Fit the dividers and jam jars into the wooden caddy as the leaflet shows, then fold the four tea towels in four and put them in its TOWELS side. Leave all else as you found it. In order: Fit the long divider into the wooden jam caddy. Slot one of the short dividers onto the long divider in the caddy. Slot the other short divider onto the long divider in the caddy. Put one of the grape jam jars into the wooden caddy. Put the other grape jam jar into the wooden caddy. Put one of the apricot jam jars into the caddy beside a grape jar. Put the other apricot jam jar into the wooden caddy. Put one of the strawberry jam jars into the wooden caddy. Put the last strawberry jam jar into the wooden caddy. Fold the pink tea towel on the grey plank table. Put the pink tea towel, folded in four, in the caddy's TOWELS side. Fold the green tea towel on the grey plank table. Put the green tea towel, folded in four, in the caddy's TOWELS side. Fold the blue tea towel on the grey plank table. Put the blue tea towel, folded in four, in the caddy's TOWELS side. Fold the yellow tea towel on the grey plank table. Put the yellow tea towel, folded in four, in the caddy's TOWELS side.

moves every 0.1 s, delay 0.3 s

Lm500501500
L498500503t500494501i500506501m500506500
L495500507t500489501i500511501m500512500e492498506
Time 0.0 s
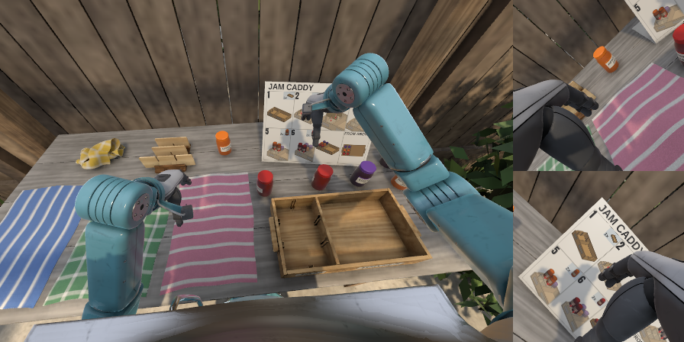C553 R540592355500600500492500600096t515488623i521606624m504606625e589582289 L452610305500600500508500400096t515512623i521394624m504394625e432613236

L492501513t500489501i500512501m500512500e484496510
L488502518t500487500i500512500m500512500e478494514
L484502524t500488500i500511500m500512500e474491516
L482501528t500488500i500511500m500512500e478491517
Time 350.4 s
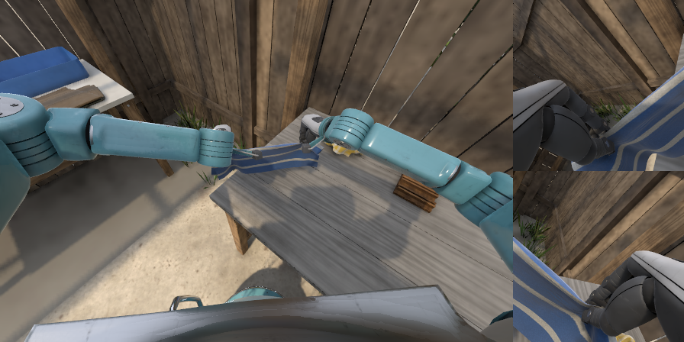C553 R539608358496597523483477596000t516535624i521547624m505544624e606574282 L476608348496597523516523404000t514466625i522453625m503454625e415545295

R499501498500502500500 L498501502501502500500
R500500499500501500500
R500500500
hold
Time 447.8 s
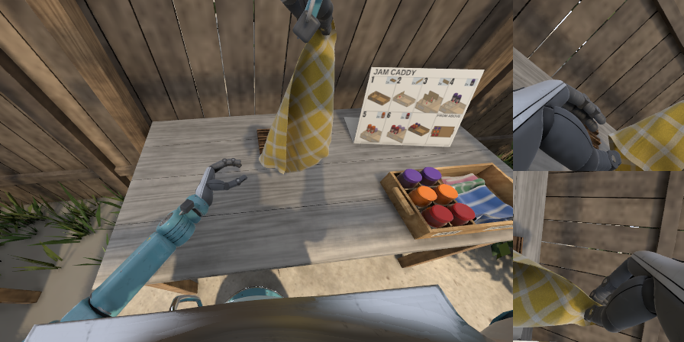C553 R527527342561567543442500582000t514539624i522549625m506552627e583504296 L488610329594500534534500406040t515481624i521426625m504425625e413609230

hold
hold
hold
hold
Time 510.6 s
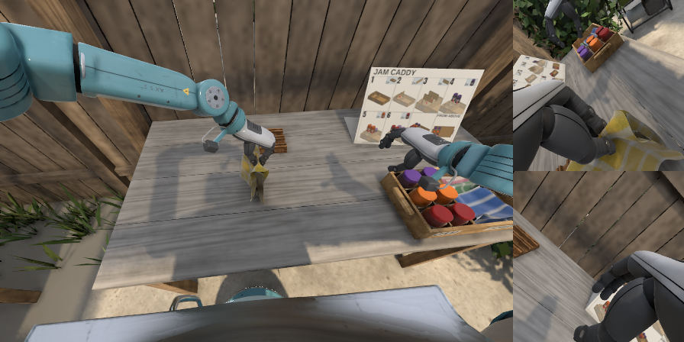C553 R589594329497594534492466594050t515514624i521579625m504579625e635540234 L502601331502600501401502490000t515466625i521451625m503451625e425522296

L470482485
L470483485
L470483485
L470482485
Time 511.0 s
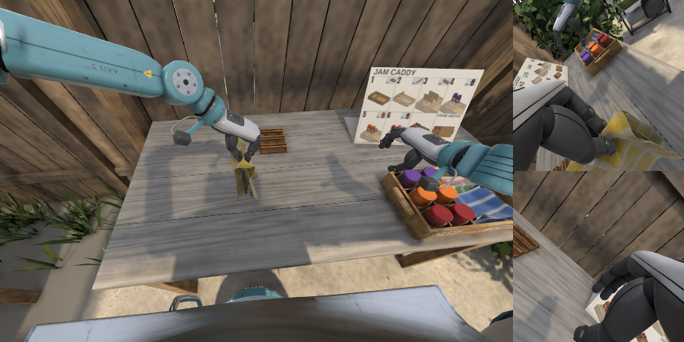C553 R589594329497594534492466594050t515514624i521579625m504579625e635540234 L491591326502600500401502489000t515466625i521451625m503451625e415513291

L472483486
L475485487
L480489490
L486492493
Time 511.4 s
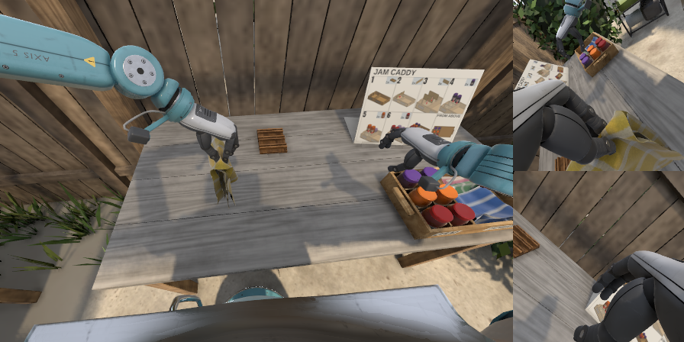C553 R589594329497594534492466594050t515514624i521579625m504579625e635540234 L479584320502600500401502489000t515466625i521451625m503451625e403508282

L491495496
hold
hold
hold
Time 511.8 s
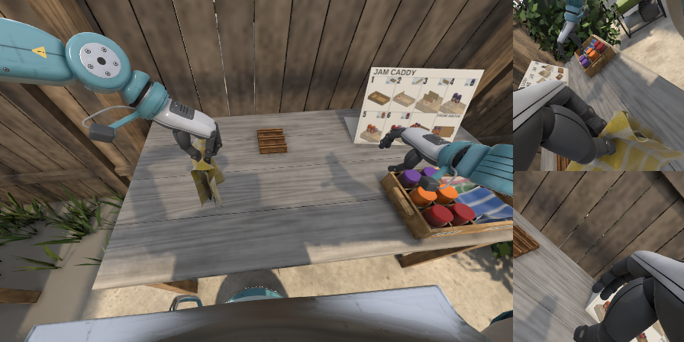C553 R589594329497594534492466594050t515514624i521579625m504579625e635540234 L471580316502600500401502489000t515466625i521451625m503451625e395506275

hold
hold
hold
hold
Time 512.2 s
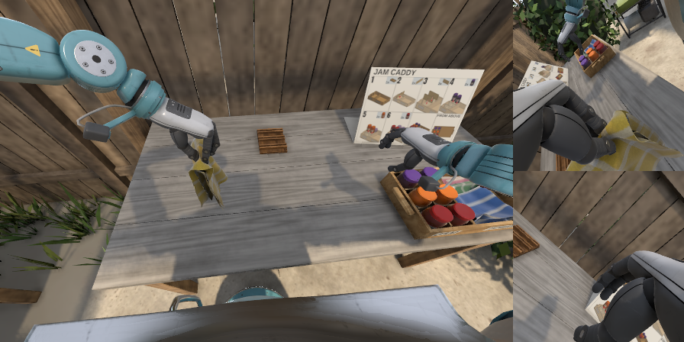C553 R589594329497594534492466594050t515514624i521579625m504579625e635540234 L471579316502600500401502489000t515466625i521451625m503451625e394505274

hold
hold
hold
hold
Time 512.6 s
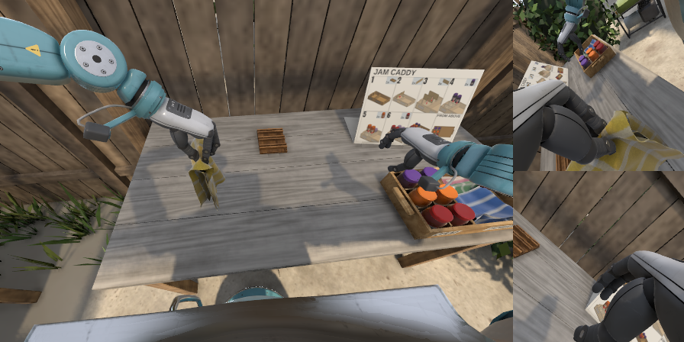C553 R589594329497594534492466594050t515514624i521579625m504579625e635540234 L471579316502600500401502489000t515466625i521451625m503451625e394505274

hold
B500499500
B500495500
B500489500
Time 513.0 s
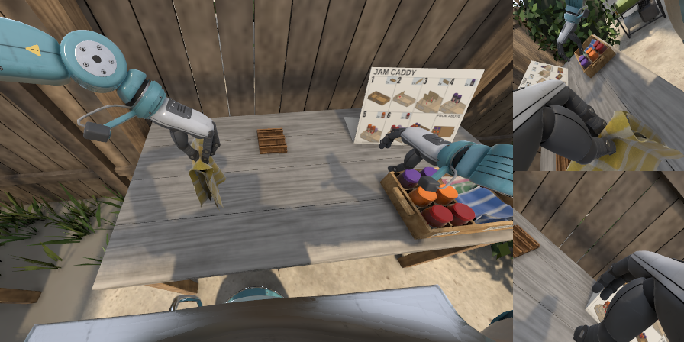C553 R589594329497594534492466594050t515514624i521579625m504579625e635540234 L471579316502600500401502489000t515466625i521451625m503451625e394505274

B500482500
R502501500 B499475500
B499469501
B499463501
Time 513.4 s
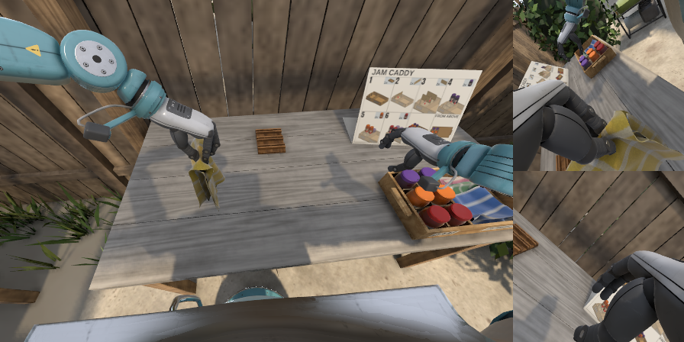C553 R589594329497594534492466594050t515514624i521579625m504579625e635540234 L471579316502600500401502489000t515466625i521451625m503451625e394505274

B499457501
L501500500 B499452501
B499448501
B499443501
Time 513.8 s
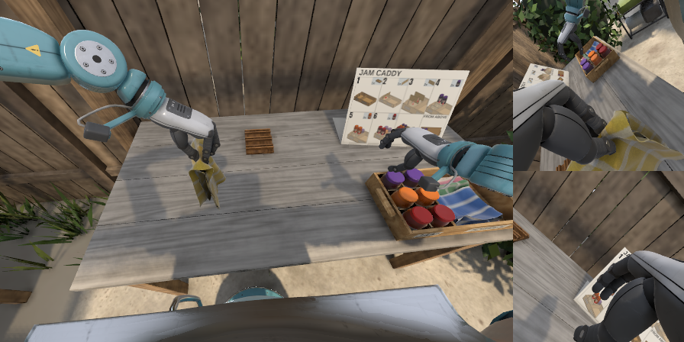C553 R589594329497594534492466594050t515514624i521579625m504579625e633540234 L471579316502600500401502489000t515466625i521451625m503451625e392505274

B499439501
B499436501
B498433501
B498431501
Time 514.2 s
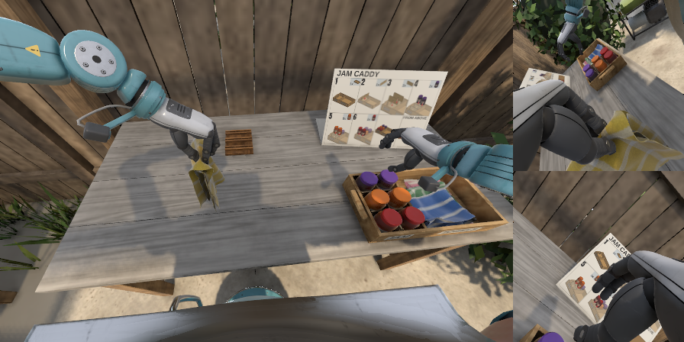C553 R589594329497594534492466594050t515514624i521579625m504579625e632540233 L471579315502600500401502489000t515466625i521451625m503451625e391505274

B498429501
B499428501
B499427501
B499427501
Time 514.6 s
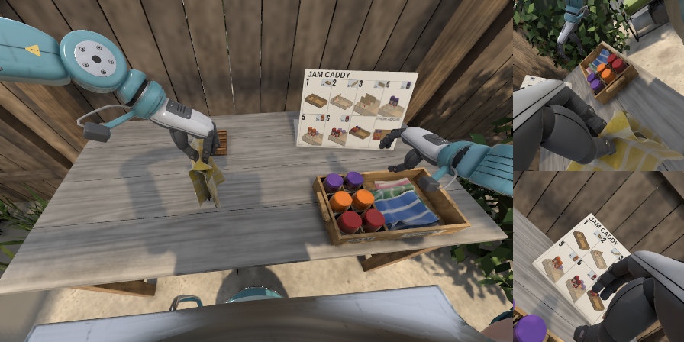C553 R589594329497594534492466594050t515514624i521579625m504579625e632540233 L471579316502600500401502489000t515466625i521451625m503451625e390505274

B498428501
B498430501
B498432501
B499434502
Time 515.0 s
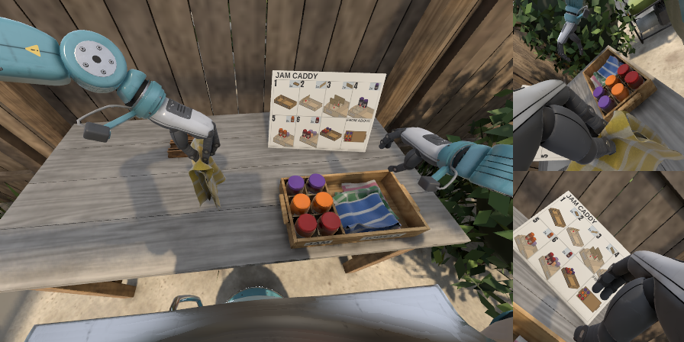C553 R589594329497594534492466594050t515514624i521579625m504579625e631540233 L471579315502600500401502489000t515466625i521451625m503451625e390505274

B499437502
B499441501
B499446500
B499450501
